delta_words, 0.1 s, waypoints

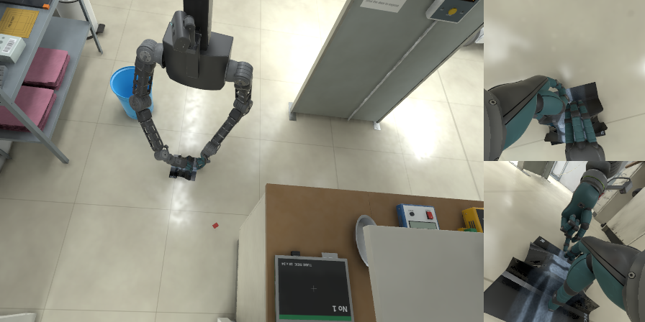R -129 1888 797, 15 99 -1, 98 -15 -12, 95, tips 15 -8 124, 21 100 126, 4 102 126, -13 103 121. L -66 1846 799, -84 50 -22, -48 -87 -14, 0, tips 33 -78 94, 29 -110 121, 6 -40 64, -10 -37 59. Base. Camera 1910, 13 90 42, 99 -15 0

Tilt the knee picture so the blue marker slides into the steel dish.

R right 1 down 7 away 1 tipleft 7 close 1t500501500i500502499r500500500 L left 1 near 1 tipaway 0t500499500i500499499m500500500r500500501 B500500500
